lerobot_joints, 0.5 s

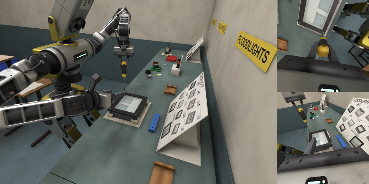R joints 35 83 -39 125 -33 40 -76, 372 -154 238, 22 93 -28, 97 -21 9, 46. L joints 144 43 -121 130 -54 76 -11, 298 149 248, 0 0 -100, -99 -12 0, 32. Torso joints 380. Base. Camera 613 -647 566, -23 83 -50, 96 28 4
{"right_j1.pos": 34.6, "right_j2.pos": 83.1, "right_j3.pos": -39.5, "right_j4.pos": 125.3, "right_j5.pos": -32.6, "right_j6.pos": 39.7, "right_j7.pos": -75.9, "right_grip.pos": 42, "left_j1.pos": 144.4, "left_j2.pos": 42.5, "left_j3.pos": -120.7, "left_j4.pos": 129.6, "left_j5.pos": -53.9, "left_j6.pos": 75.9, "left_j7.pos": -11.3, "left_grip.pos": 30, "t1.pos": 380.3, "forward.pos": 0.0, "left.pos": 0.0, "turn_left.pos": 0.0}

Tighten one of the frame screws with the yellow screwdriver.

{"right_j1.pos": 34.5, "right_j2.pos": 83.1, "right_j3.pos": -39.5, "right_j4.pos": 125.3, "right_j5.pos": -32.6, "right_j6.pos": 39.6, "right_j7.pos": -75.9, "right_grip.pos": 42, "left_j1.pos": 144.0, "left_j2.pos": 42.7, "left_j3.pos": -120.9, "left_j4.pos": 129.9, "left_j5.pos": -54.0, "left_j6.pos": 75.6, "left_j7.pos": -10.6, "left_grip.pos": 0, "t1.pos": 380.3, "forward.pos": -0.1, "left.pos": 0.0, "turn_left.pos": 0.0}
